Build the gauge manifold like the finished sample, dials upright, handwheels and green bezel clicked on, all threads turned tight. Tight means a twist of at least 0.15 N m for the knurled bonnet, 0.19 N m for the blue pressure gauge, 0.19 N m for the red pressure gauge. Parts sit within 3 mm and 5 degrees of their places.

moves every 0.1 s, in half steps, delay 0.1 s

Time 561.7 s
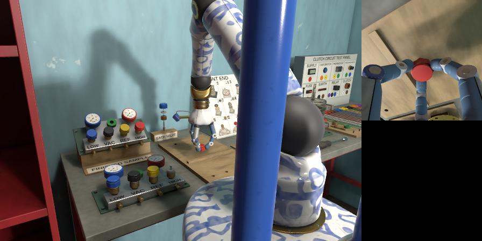C517 R519593479500600500548500588030t500477646i521512646m481510646e521481418

R461464423501560498500
R456466418501562498500
R456468416500562500500
R456470416500560500500m523490488
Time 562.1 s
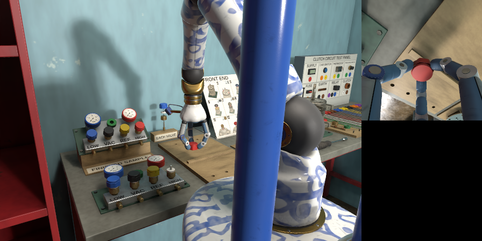C517 R511586462500600500581500558030t500477646i521512646m481510646e517472403

R454474415500560500500
R455478413500562500500
R456482416500562500500
R457488420500562500500
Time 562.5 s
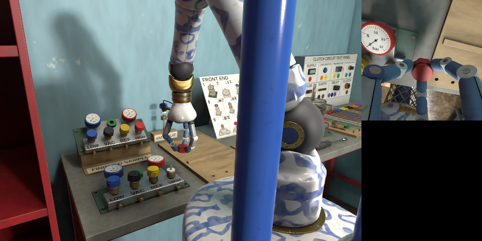C517 R501581443500600501599500516030t500477646i521512646m481511646e516465386

R463496430500556500500
R471502445498546499500
R483502464498530499500
R492500485500514500500
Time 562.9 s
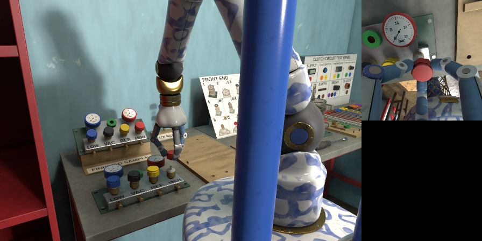C517 R494580429500600500598500478030t500477646i521512646m481511646e516462375

R499500498
hold
hold
R498508499
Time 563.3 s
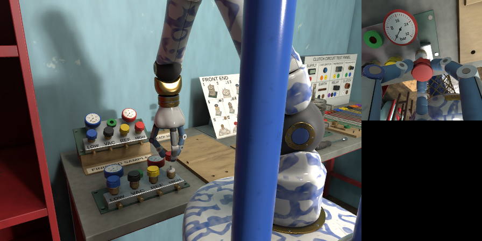C517 R494580428500600500597500475030t500477646i521512646m481511646e516462373

R498518499
R498520499
R500516500
R501512498
